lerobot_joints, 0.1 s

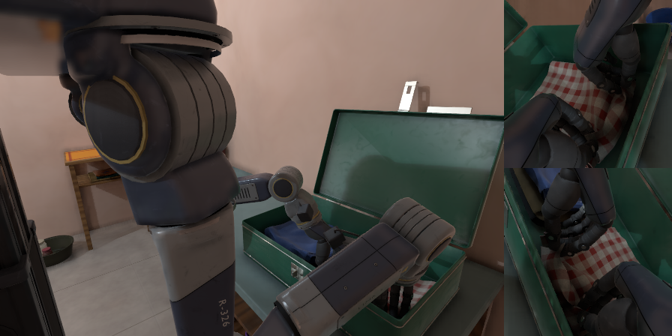R joints 61 13 -46 103 31 -92 -42, 416 -258 42, -14 -7 -99, 81 56 -16, 0, tips 16 45 123, 21 58 127, 4 55 125, -12 50 121, -28 51 109. L joints -14 30 -40 80 20 -71 21, 416 -151 43, -21 -10 -97, -78 61 10, 0, tips 18 -49 121, 20 -61 126, 4 -57 125, -12 -53 121, -27 -55 109. Torso joints 592. Base. Camera 6 -454 450, 55 79 -28, 81 -58 -3
{"right_j1.pos": 61.3, "right_j2.pos": 12.7, "right_j3.pos": -45.9, "right_j4.pos": 102.9, "right_j5.pos": 30.6, "right_j6.pos": -92.1, "right_j7.pos": -42.4, "right_grip.pos": 0, "right_thumb_x.pos": 16.2, "right_thumb_y.pos": 45.2, "right_thumb_z.pos": 123.1, "right_index_x.pos": 21.0, "right_index_y.pos": 57.8, "right_index_z.pos": 126.6, "right_middle_x.pos": 3.5, "right_middle_y.pos": 54.7, "right_middle_z.pos": 125.1, "right_ring_x.pos": -12.2, "right_ring_y.pos": 50.4, "right_ring_z.pos": 120.8, "right_little_x.pos": -27.9, "right_little_y.pos": 51.2, "right_little_z.pos": 109.4, "left_j1.pos": -13.7, "left_j2.pos": 30.1, "left_j3.pos": -40.1, "left_j4.pos": 80.5, "left_j5.pos": 20.2, "left_j6.pos": -70.6, "left_j7.pos": 21.0, "left_grip.pos": 0, "left_thumb_x.pos": 17.9, "left_thumb_y.pos": -48.6, "left_thumb_z.pos": 120.9, "left_index_x.pos": 20.2, "left_index_y.pos": -61.3, "left_index_z.pos": 126.0, "left_middle_x.pos": 3.8, "left_middle_y.pos": -56.7, "left_middle_z.pos": 124.7, "left_ring_x.pos": -12.1, "left_ring_y.pos": -53.0, "left_ring_z.pos": 121.5, "left_little_x.pos": -27.1, "left_little_y.pos": -55.1, "left_little_z.pos": 109.3, "t1.pos": 592.1, "forward.pos": 0.0, "left.pos": 0.0, "turn_left.pos": 0.0}

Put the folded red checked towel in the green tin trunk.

{"right_j1.pos": 61.3, "right_j2.pos": 12.7, "right_j3.pos": -45.9, "right_j4.pos": 102.9, "right_j5.pos": 30.6, "right_j6.pos": -92.1, "right_j7.pos": -42.4, "right_grip.pos": 0, "right_thumb_x.pos": 15.2, "right_thumb_y.pos": 38.2, "right_thumb_z.pos": 124.1, "right_index_x.pos": 21.0, "right_index_y.pos": 55.8, "right_index_z.pos": 125.6, "right_middle_x.pos": 4.5, "right_middle_y.pos": 56.7, "right_middle_z.pos": 125.1, "right_ring_x.pos": -12.2, "right_ring_y.pos": 57.4, "right_ring_z.pos": 121.7, "right_little_x.pos": -28.9, "right_little_y.pos": 58.2, "right_little_z.pos": 109.4, "left_j1.pos": -13.7, "left_j2.pos": 30.1, "left_j3.pos": -40.1, "left_j4.pos": 80.5, "left_j5.pos": 20.2, "left_j6.pos": -70.6, "left_j7.pos": 21.0, "left_grip.pos": 0, "left_thumb_x.pos": 14.9, "left_thumb_y.pos": -40.6, "left_thumb_z.pos": 122.9, "left_index_x.pos": 21.3, "left_index_y.pos": -55.3, "left_index_z.pos": 124.0, "left_middle_x.pos": 4.8, "left_middle_y.pos": -56.7, "left_middle_z.pos": 124.7, "left_ring_x.pos": -12.1, "left_ring_y.pos": -58.0, "left_ring_z.pos": 121.5, "left_little_x.pos": -27.1, "left_little_y.pos": -60.2, "left_little_z.pos": 109.3, "t1.pos": 592.1, "forward.pos": -0.1, "left.pos": -0.1, "turn_left.pos": 0.0}
